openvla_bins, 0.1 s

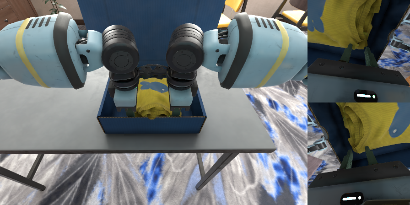R 63 20 458, 0 60 80, -1 -80 60, 38. L -67 22 460, 0 60 80, 1 80 -60, 38. Base. Head 0 49. Camera 422, 0 -66 -75

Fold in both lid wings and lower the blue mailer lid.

128 126 125 128 128 128 88 128 126 125 128 128 128 89 128 128 128 128 128
